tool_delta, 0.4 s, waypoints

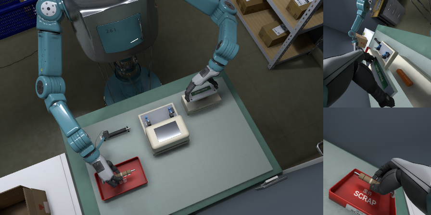R -186 1087 144, 37 92 -7, 35 -21 -91, 13, tips 15 32 124, 21 59 125, 4 60 125. L 161 1020 478, 14 93 -35, 93 0 37, 96, tips 16 21 118, 21 -115 119, 4 -114 120. Base. Camera 1187, -1 93 38, 100 1 0

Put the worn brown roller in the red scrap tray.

R494502518501500499487t501510497i499494498m500497499 L500500500t499484505i500512505m500507502 B500500500
